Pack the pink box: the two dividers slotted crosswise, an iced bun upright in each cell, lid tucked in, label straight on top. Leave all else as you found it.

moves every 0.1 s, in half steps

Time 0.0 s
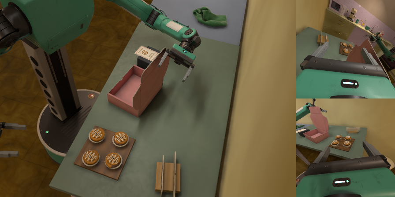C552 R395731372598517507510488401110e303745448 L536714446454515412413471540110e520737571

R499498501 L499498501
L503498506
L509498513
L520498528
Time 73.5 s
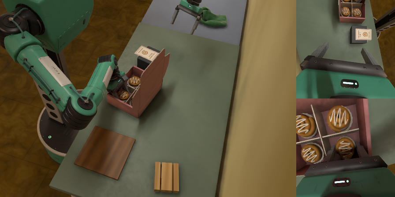C552 R483776459532593481449500414064e450697382 L554719528468586461423500563110e516705616

R499504499
R499502499500500500513
hold
hold
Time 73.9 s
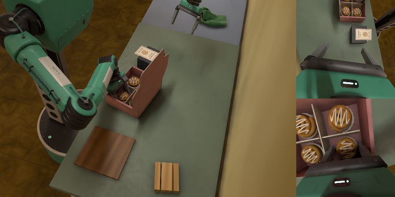C552 R483776459532593481449500414077e450698382 L554719528468586461423500563110e516705616

hold
hold
hold
R497498500
hold
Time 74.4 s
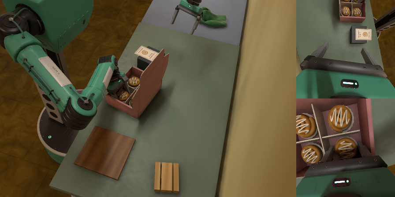C552 R483776459532593481449500414077e450698382 L554719528468586461423500563110e516705616

R497494500
R497486500
R499472499
R499456499
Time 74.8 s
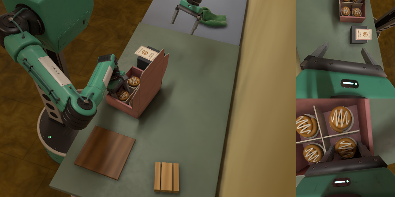C552 R483774459532593481449500414077e450697382 L554719528468586461423500563110e516705616

R497442500500500500503e506462492
R499432501
R499430501500500500505
R497434500
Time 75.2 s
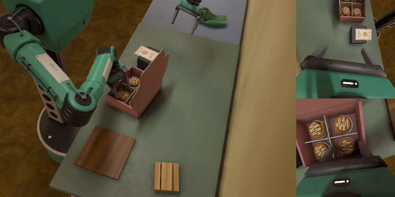C552 R483761459532593481449500414082e451689380 L554719528468586461423500563110e516705616

R496448498
R499464499
R499480499
hold
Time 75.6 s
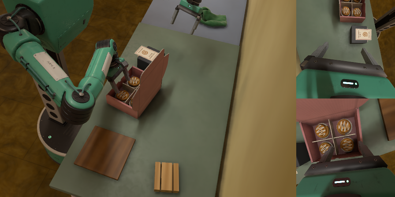C552 R483753459532593481449500414082e451685379 L554719528468586461423500563110e516705616

hold
hold
B499497501
B495490504
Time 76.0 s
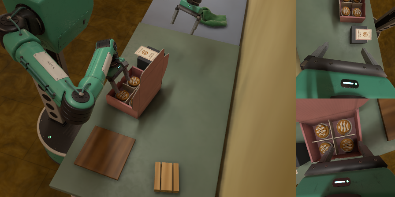C552 R483752459532593481449499414082e451684379 L553719528468586461423499563110e515705616

B489479507
B483468511
L489492494500500497500 B479458514
B475450517
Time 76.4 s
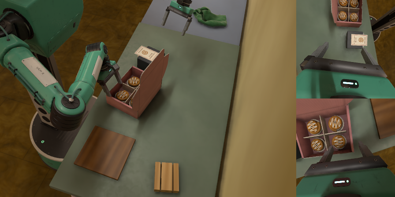C552 R472752452533593482452500412082e444684372 L539719524470586460420500561110e502705612

B473444519
B471440520
R499498501 B470439521
B470440520
